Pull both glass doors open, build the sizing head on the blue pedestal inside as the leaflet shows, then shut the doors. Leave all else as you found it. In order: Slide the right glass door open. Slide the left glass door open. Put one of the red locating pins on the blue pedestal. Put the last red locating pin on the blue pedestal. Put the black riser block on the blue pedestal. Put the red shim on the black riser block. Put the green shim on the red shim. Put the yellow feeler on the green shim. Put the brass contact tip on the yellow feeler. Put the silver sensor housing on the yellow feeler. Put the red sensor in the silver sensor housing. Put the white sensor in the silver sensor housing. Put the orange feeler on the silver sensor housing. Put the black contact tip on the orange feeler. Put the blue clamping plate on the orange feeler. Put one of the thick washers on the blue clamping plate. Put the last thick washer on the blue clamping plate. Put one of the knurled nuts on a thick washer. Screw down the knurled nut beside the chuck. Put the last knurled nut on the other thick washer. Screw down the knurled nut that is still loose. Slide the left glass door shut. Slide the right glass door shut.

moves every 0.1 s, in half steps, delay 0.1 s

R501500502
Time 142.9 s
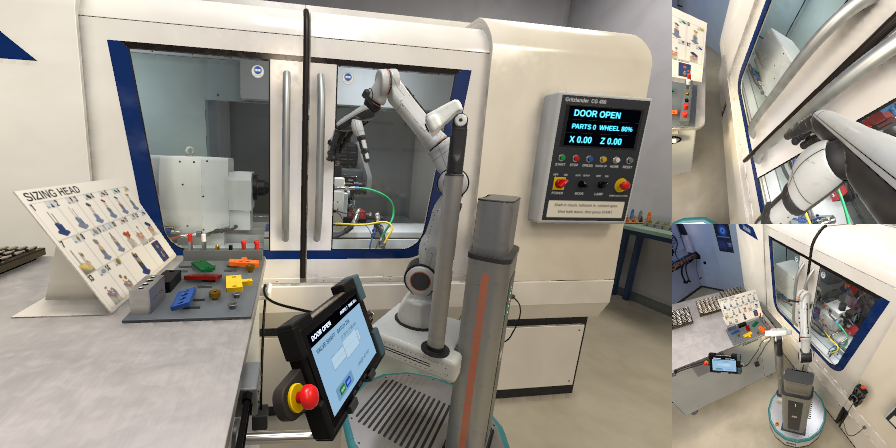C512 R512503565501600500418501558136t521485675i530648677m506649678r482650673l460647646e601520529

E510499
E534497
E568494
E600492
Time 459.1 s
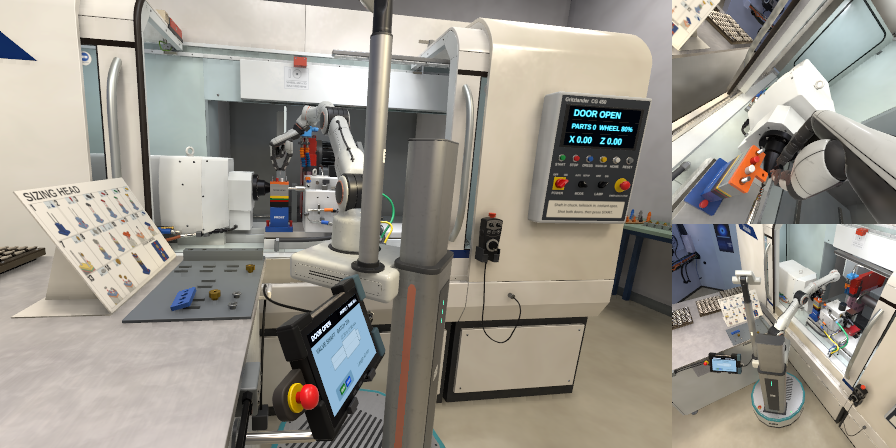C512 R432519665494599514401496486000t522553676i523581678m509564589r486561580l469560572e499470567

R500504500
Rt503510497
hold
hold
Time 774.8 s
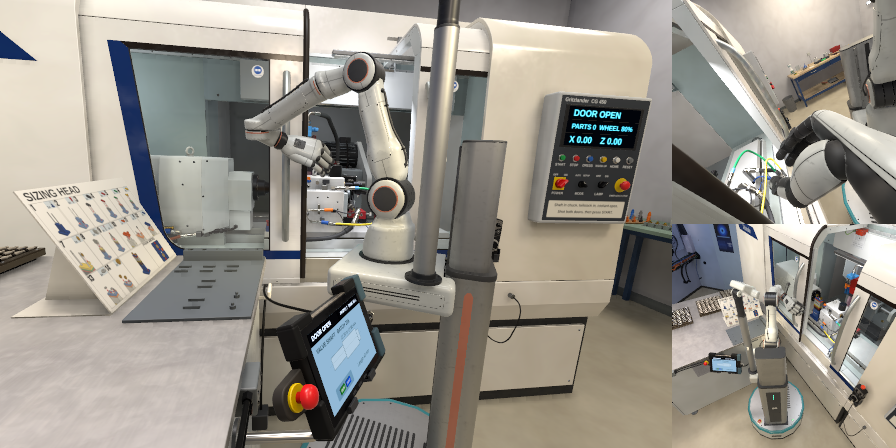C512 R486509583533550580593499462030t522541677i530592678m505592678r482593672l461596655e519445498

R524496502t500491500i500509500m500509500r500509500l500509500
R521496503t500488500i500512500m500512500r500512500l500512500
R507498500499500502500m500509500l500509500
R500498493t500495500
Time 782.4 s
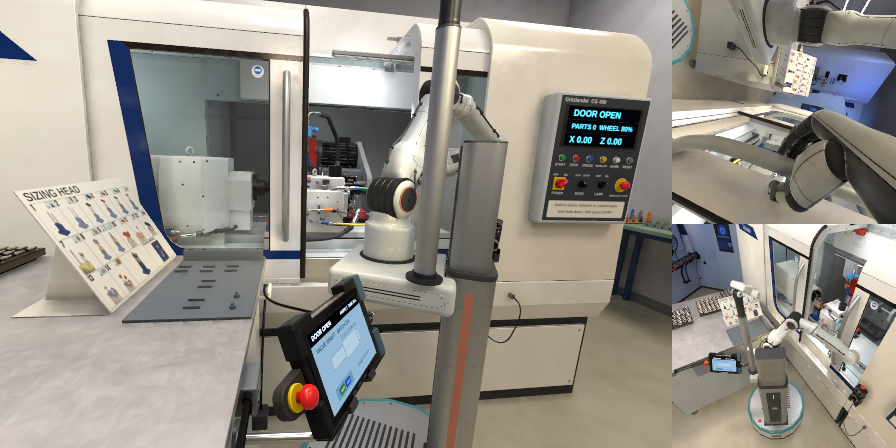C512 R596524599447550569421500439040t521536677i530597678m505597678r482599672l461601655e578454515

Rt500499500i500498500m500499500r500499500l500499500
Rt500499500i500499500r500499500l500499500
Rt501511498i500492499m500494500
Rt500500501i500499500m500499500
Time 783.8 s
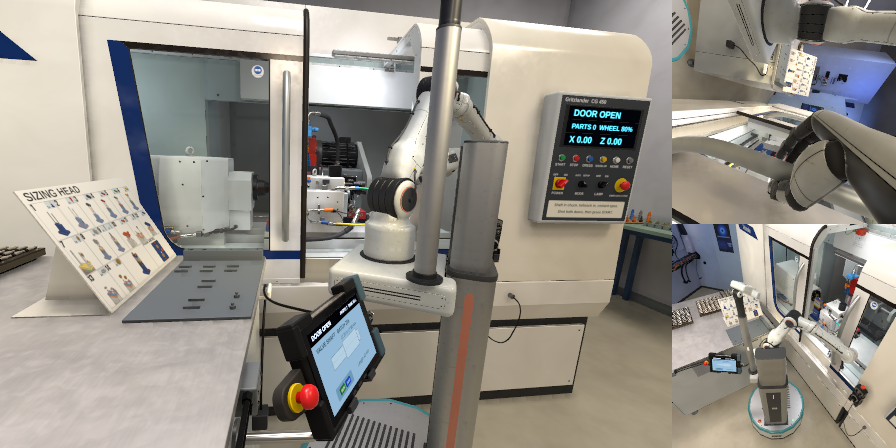C512 R591524598447550569421500439036t521534677i530592678m505592678r482593672l461596655e574451513

R369500480500498500500t499527498
R357500480498498499500t498537497
R360500479499498497500t497542495
R367500479t498539494
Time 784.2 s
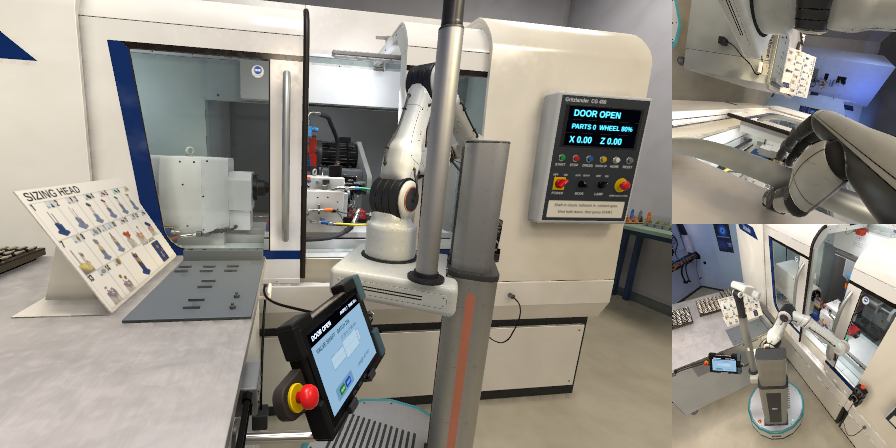C512 R569524595445549567423499437049t523521678i530592678m505592678r482593672l461596655e562445506

R378498476500500500500t499533494
R386496473500500500500t501525494
R390496471501500498500t502519495
R388496470t503516496
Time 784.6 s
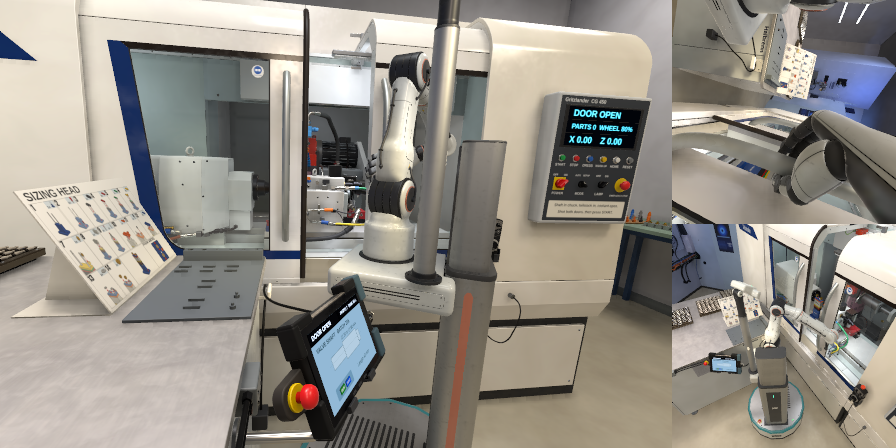C512 R541524593443550565424499435023t519548676i530592678m505592678r482593672l461596655e549442497

R385496471502500501500t503514496
R381496470t503515496
R380498472502500501500t502515496
R384498473t502516496
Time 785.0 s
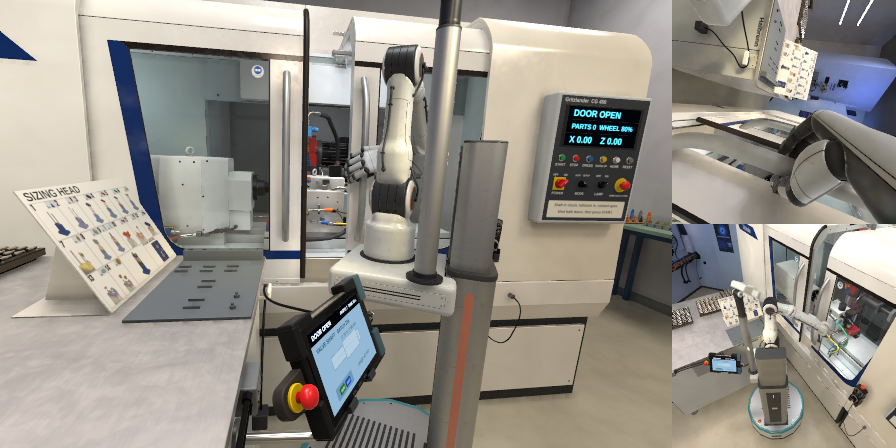C512 R522524590442550565425500433026t521544676i530592678m505592678r482593672l461596655e542441486

R397498475500500500500
R414498478t502515497
R431498479t502513497
R445496480t502510498
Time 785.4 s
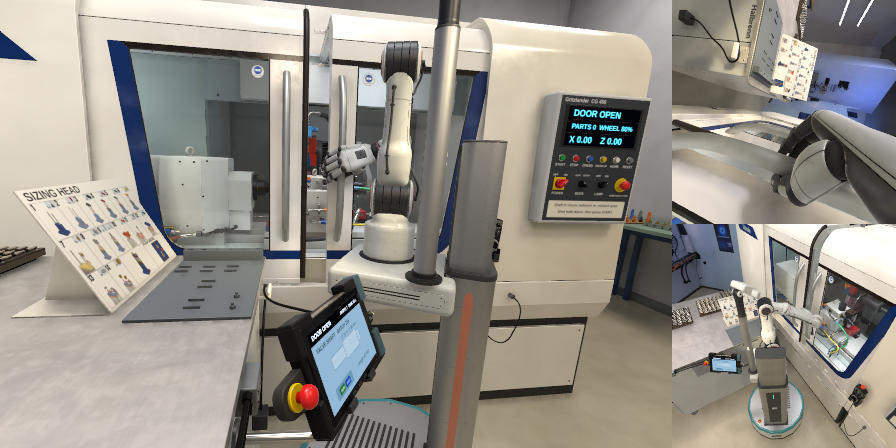C512 R497524587442551563426500432024t521547675i530592678m505592678r482593672l461596655e541441479

R455496481t502509498
R462496482t502508498
R466498483502500501500t502508498
R471498486502500501500
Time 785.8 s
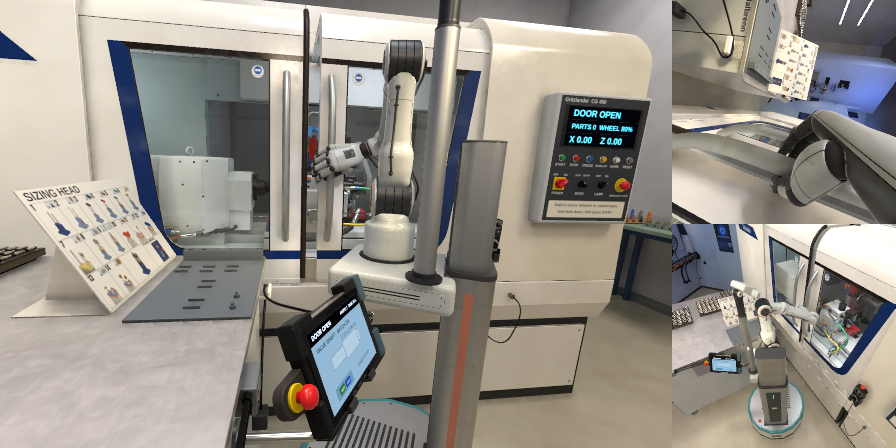C512 R488524585442551563426500432026t521544676i530592678m505592678r482593672l461596655e542441476

R475498488t501511498
R476498489
R478498490
R481500489
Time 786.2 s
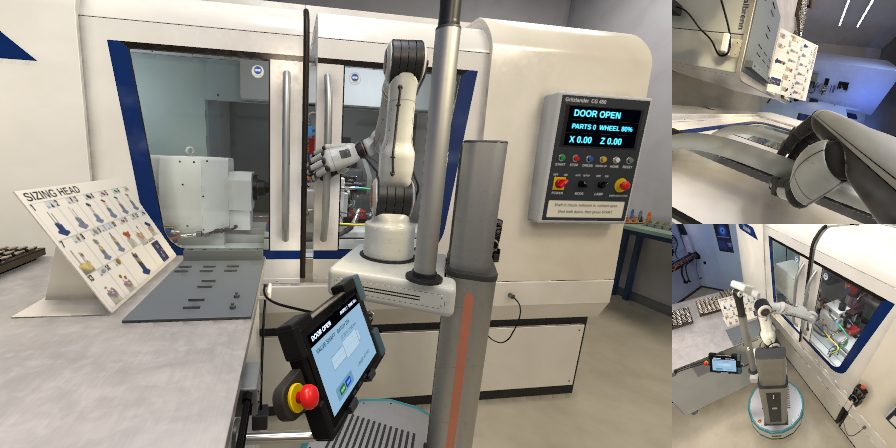C512 R484524584441550563427500432030t522540677i530592678m505592678r482593672l461596655e542441476

R484500491
Rt500513498
hold
hold
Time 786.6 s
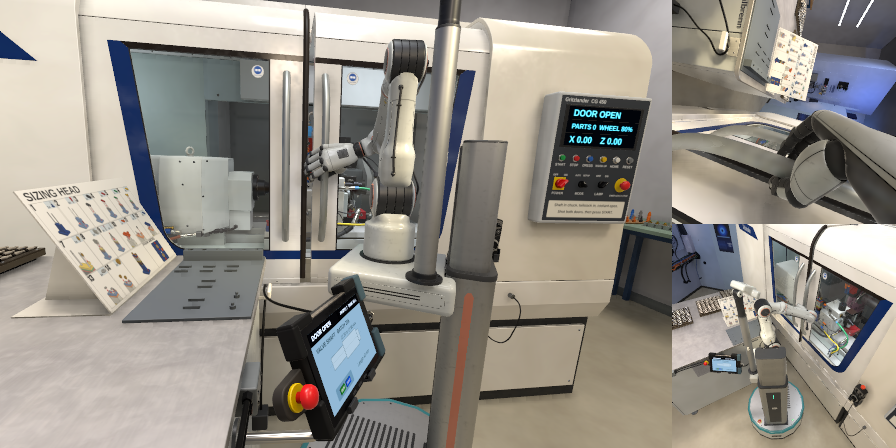C512 R482524584441550563427500431030t522541677i530592678m505592678r482593672l461596655e542441475

hold
R492498491
R489498491t500513497
R484500491
R483500490
hold
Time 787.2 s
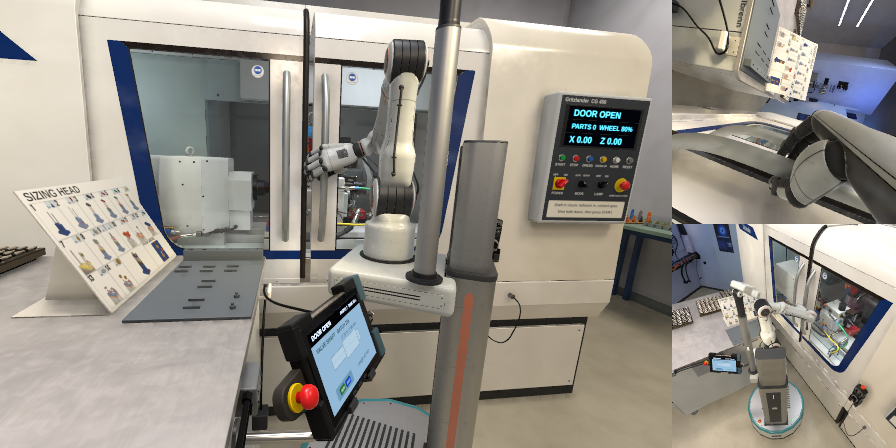C512 R481524584441550563427500432030t522540677i530592678m505592678r482593672l461596655e542441475

R487500490
Rt499513497
hold
hold
R491498492
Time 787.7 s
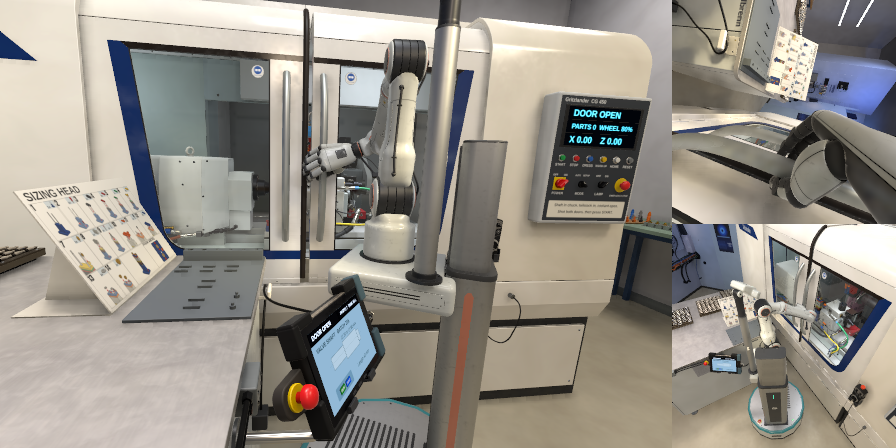C512 R480524584440550563427500431029t521541676i530592678m505592678r482593672l461596655e543441475

R489498491t500513498
R486498492
R483498490
R484498491
R486498492
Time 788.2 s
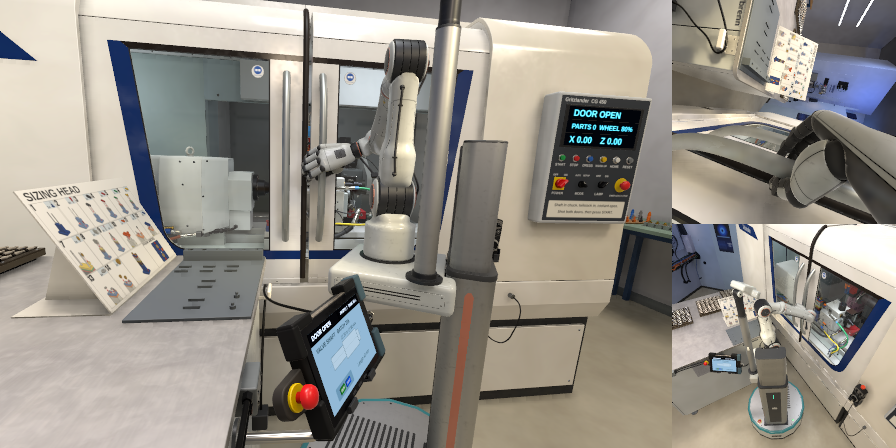C512 R479524583440550563427500431031t521540677i530592678m505592678r482593672l461596655e543442475

hold
hold
Rt500513497
Rt500512497
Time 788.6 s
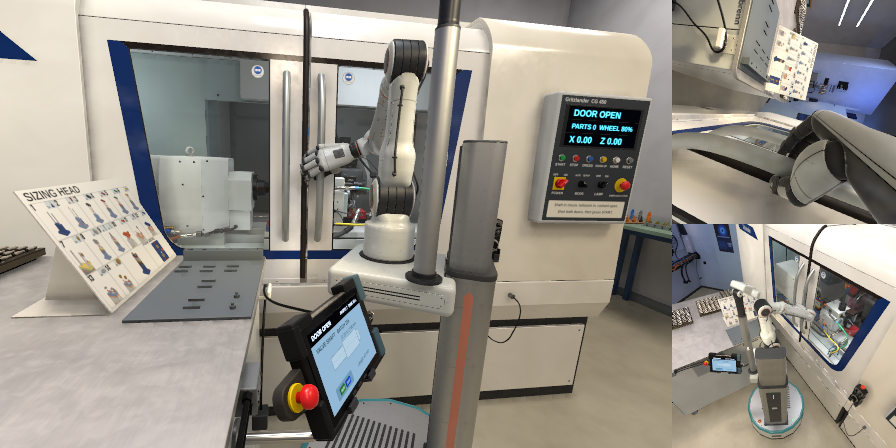C512 R478524584440550563427500431028t521543677i530592678m505592678r482593672l461596655e543441475

hold
R496498491t500510498
R494498490t500509498
R491498488t501508498
R488498489
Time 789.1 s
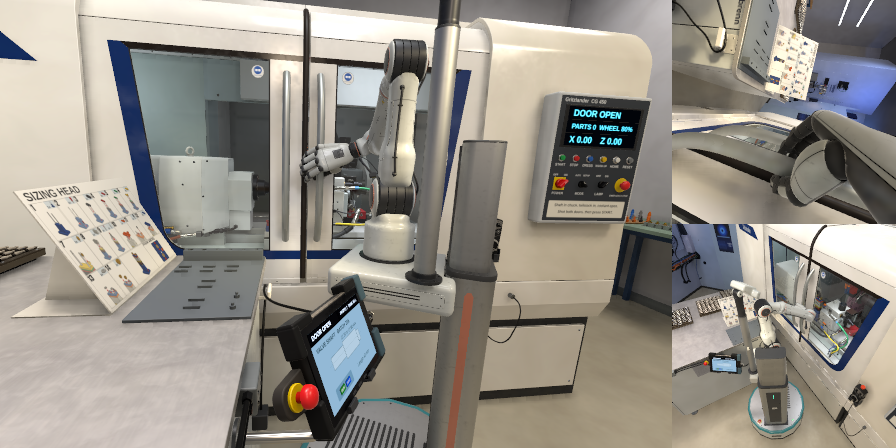C512 R477524584441550563427500432027t521543676i530592678m505592678r482593672l461596655e543441475

R487498490t501509498
hold
Rt500511498
hold
Rt500512498
hold
Rt499510498i500503500m500503500r500503500l500503500
R506500494t499503498i500509500m500509500r500509500l500508500
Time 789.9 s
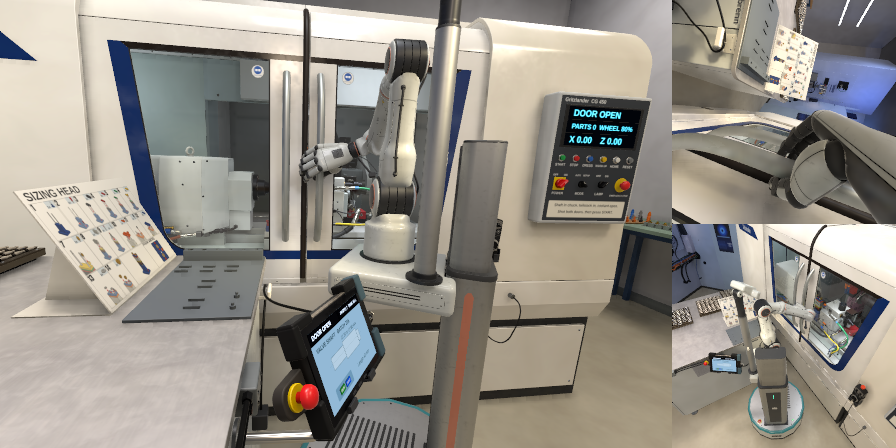C512 R477524583440550563427500432031t522540677i530592678m505592678r482593672l461596655e543442475

R521500496t499496499i500514500m500514500r500514500l500513500
R532498497t500488500i500515500m500515500r500514500l500514500
R531498502t500484501m500509500r500509500
R520500505t500488501i500504500
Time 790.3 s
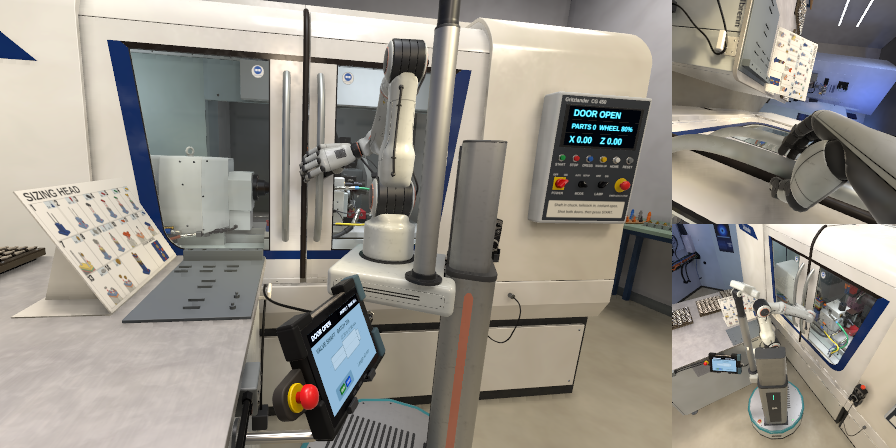C512 R480524583441550563427500432049t521536676i530606678m505606678r482607673l461609655e542442474

R511500504t500493500
R509496496t501497500
R512492491
R519488483
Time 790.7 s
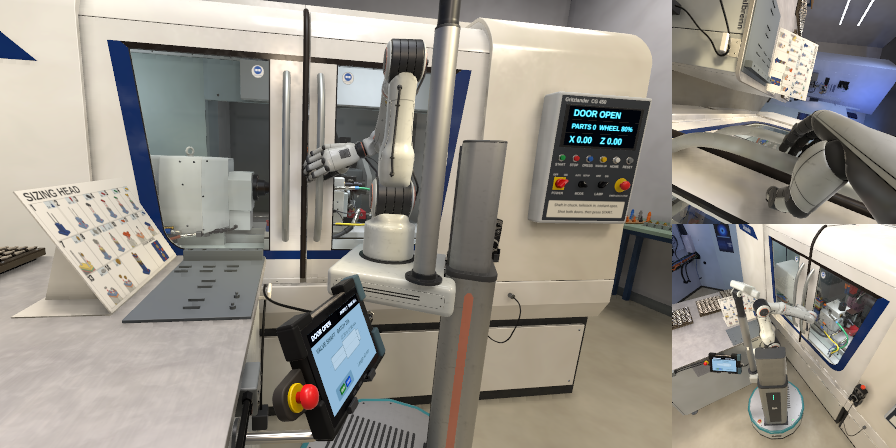C512 R484524583441550564427500432065t521524676i530610678m505610678r482610672l461613655e542442474

R522482478
R528478472
R534476469
R549480471
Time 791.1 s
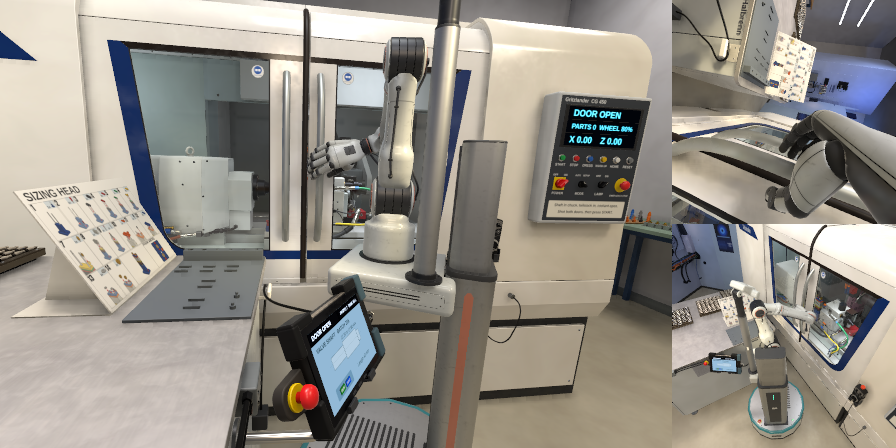C512 R488521579441550564426500432065t521523676i530610678m505610678r482610672l461613655e541443467

R560486479
R571492488
R577498494
R581502496
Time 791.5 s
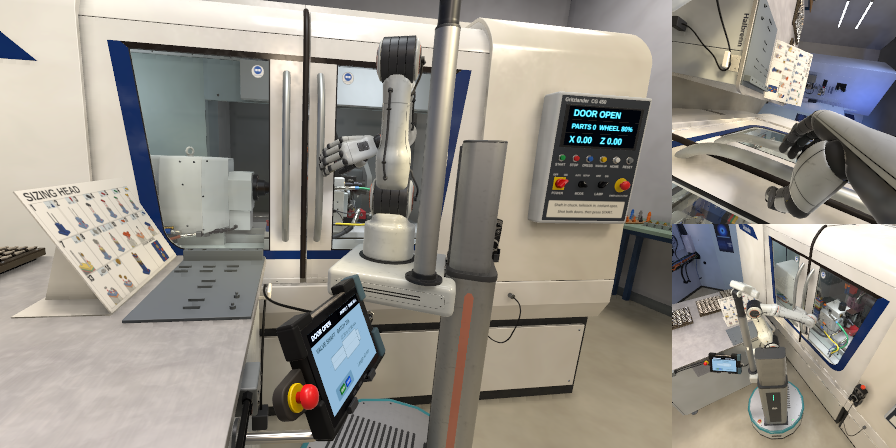C512 R502516573441549564426500432065t521523676i530610678m505610678r482611672l461613655e536444464

R581502496
R579502495
R578502497
R576502496
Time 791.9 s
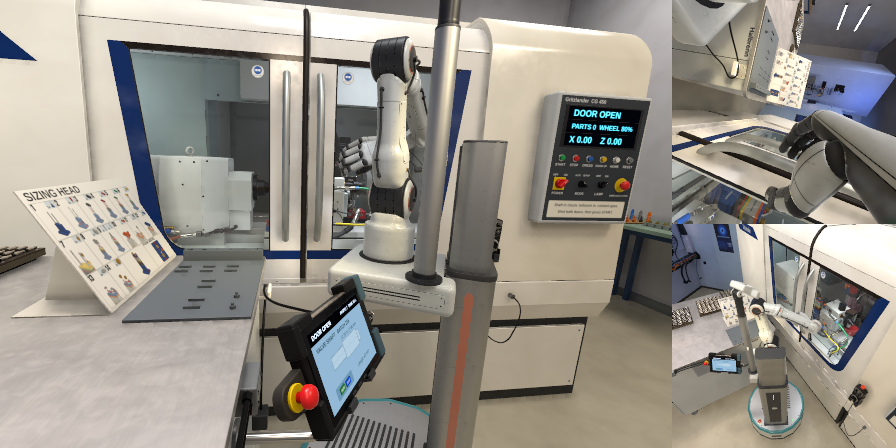C512 R519516572441549564427500432065t521523676i530610678m505610678r482611672l461613655e534443471

R569502496
R560500496
R550500497
R529500498
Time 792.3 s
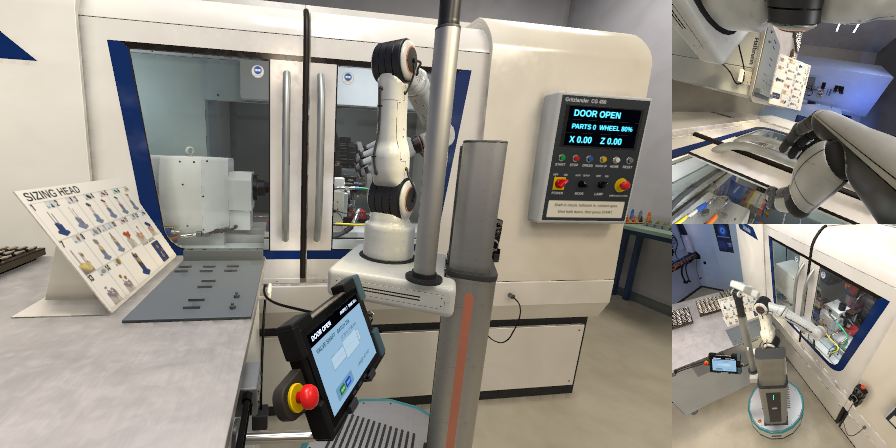C512 R535517570441549564427500432065t521523676i530610678m505610678r482611672l461613655e536441479

R509502501
hold
hold
hold
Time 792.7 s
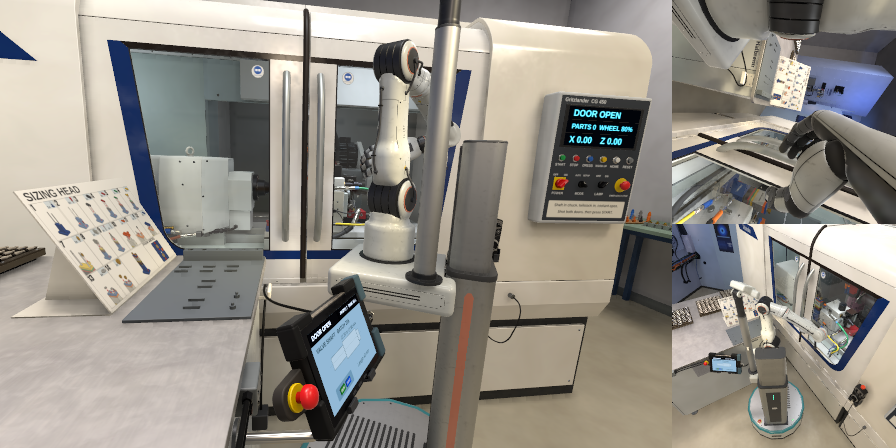C512 R539517570441550564426500432065t521523676i530610678m505610678r482611672l461613655e538441481

hold
hold
R502500501
hold
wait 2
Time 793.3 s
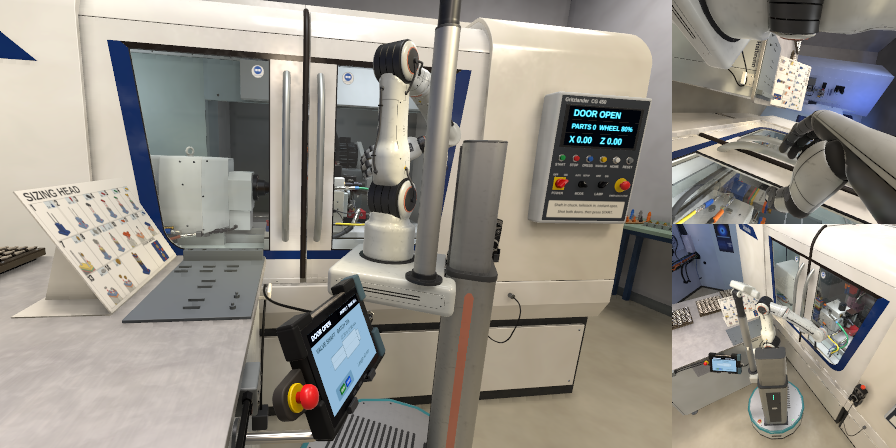C512 R539517570441550564426500432065t521523676i530610678m505610678r482611672l461613655e538441481

E505502
E523510
E551523
E583538
E613551
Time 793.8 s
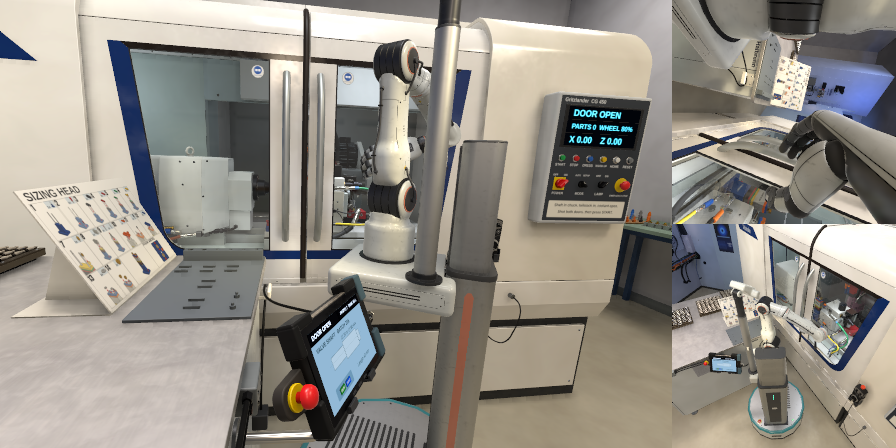C512 R539517570441550564426500432065t521523676i530610678m505610678r482611672l461613655e538441481

E636562
E650568
E655571
E649568
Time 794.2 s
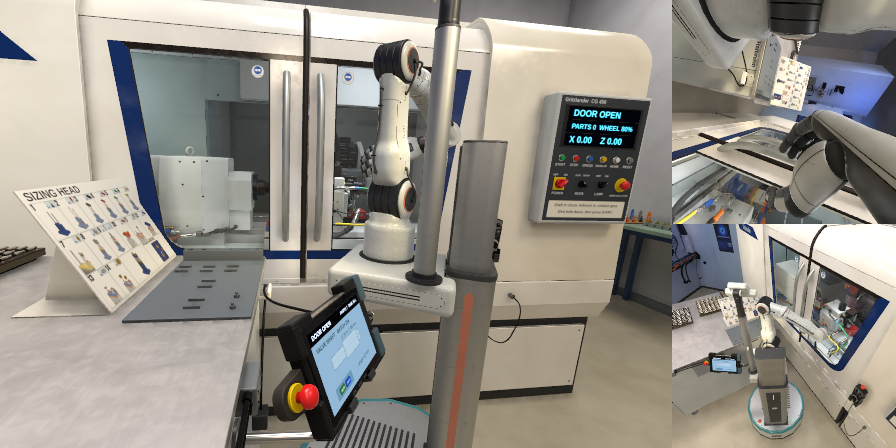C512 R539517570441550564426500432065t521523676i530610678m505610678r482611672l461613655e538441481

E635561
E612551
E581537
E547521
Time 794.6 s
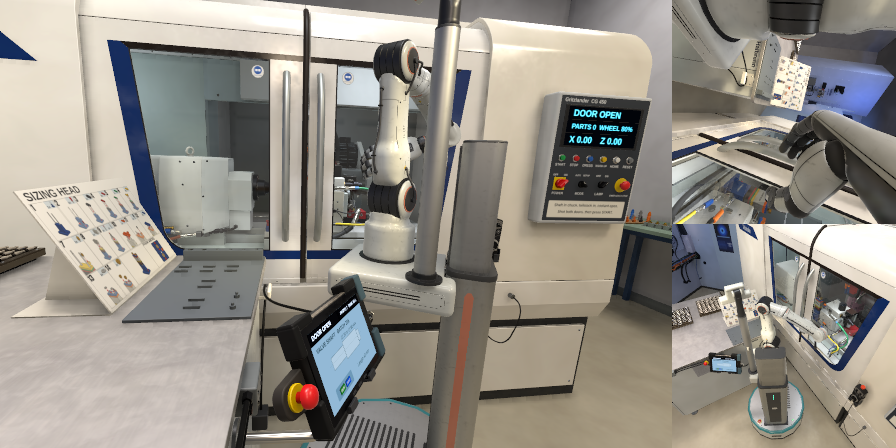C512 R539517570441550564426500432065t521523676i530610678m505610678r482611672l461613655e538441481

hold
hold
hold
hold
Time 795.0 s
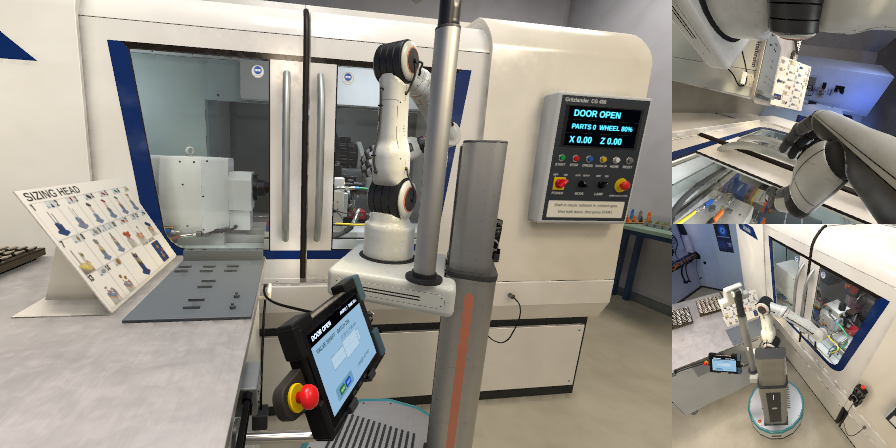C512 R539517570441550564426500432065t521523676i530610678m505610678r482611672l461613655e538441481

hold
hold
hold
hold
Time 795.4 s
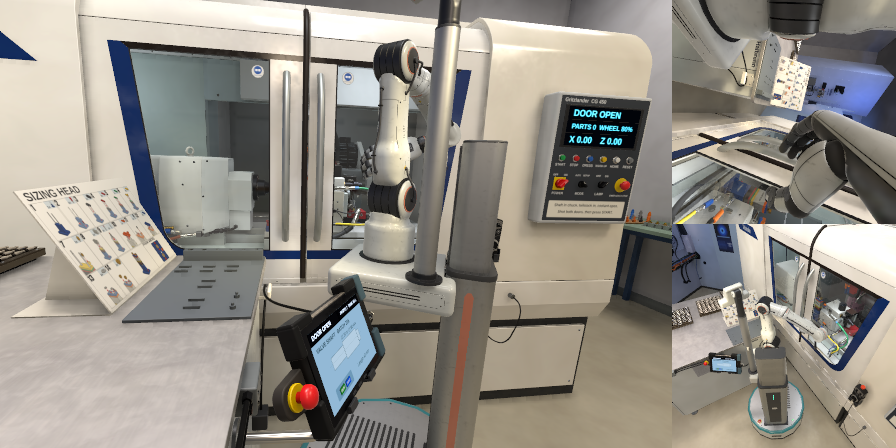C512 R539517570441550564426500432065t521523676i530610678m505610678r482611672l461613655e538441481

hold
hold
hold
hold
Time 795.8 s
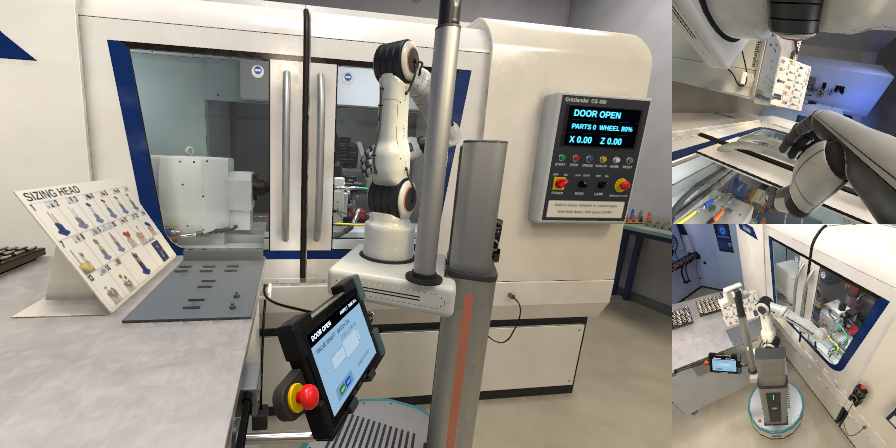C512 R539517570441550564426500432065t521523676i530610678m505610678r482611672l461613655e538441481

done
